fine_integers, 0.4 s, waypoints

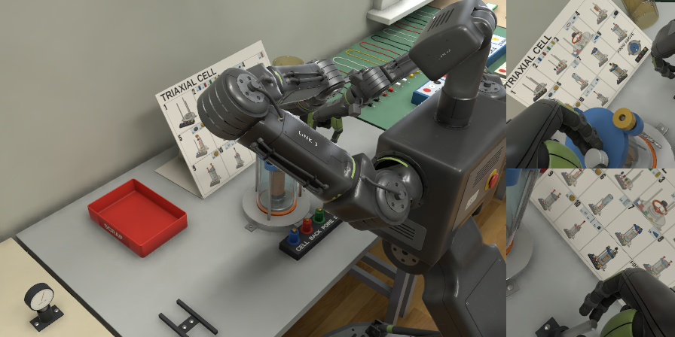R 388 -132 103, 0 0 -100, 94 34 0, 21, tips 15 29 124, 24 65 126, 7 65 125, -10 40 66, -22 39 59. L 338 74 239, -4 5 -100, -97 25 6, 15, tips 17 -31 124, 24 -60 125, 5 -63 125, -9 -40 60, -21 -40 54. Base. Camera -288 909 965, 53 -59 -62, -74 -67 1
38752,-13174,10295,-18079,-25663,-2,2052,1472,2919,12428,2361,6460,12561,651,6482,12540,-974,4027,6632,-2154,3932,5944,33771,7405,23925,19162,-24830,-1062,1550,1691,-3096,12439,2379,-6004,12483,549,-6287,12533,-941,-3975,5991,-2090,-3965,5428,0,0,0

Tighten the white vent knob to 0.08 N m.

38761,-13172,10304,-18083,-25666,4,1990,1504,2897,12399,2358,6485,12530,651,6508,12518,-980,4045,6648,-2124,3945,6007,33699,7532,23932,8659,-29988,-1094,69,1600,-4959,11815,2247,-5342,12253,550,-5353,12157,-989,-4108,5668,-2087,-4064,5256,2,4,1
